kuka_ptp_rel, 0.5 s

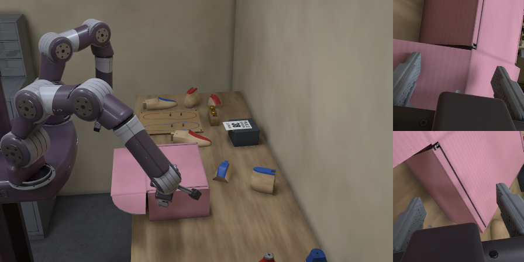R joints 24 26 42 75 -131 -68 -39, 455 -190 161, 4 75 -66, 27 63 73, 94. L joints 37 17 53 116 -85 -57 59, 348 172 116, 52 -65 -55, 0 -65 76, 94. Torso joints 715. Base. Camera 421 -1293 949, 10 88 -47, 99 -11 0

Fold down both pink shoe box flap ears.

R: PTP_REL {A1 3.17, A2 -3.91, A3 -2.07, A4 5.11, A5 0.75, A6 -0.65, A7 17.98}
